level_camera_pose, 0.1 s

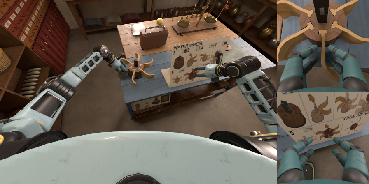R 382 442 365, 0 82 57, 100 0 0, 51, tips 18 -33 131, 19 34 131, -19 34 131, -19 -34 131. L -112 558 492, 47 87 16, 28 3 -96, 24, tips 19 20 131, 19 -20 131, -19 -20 131, -19 20 131. Base. Camera 632, 0 89 46, 100 0 0
R595611341500582557600500500051t500500500i500500500m500500500r500500500 L472640373547587516528503404024t500500500i500500500m500500500r500500500 B500500500

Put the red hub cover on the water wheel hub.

L475629370548587515526502404026t500502500i500498500m500498500r500502500
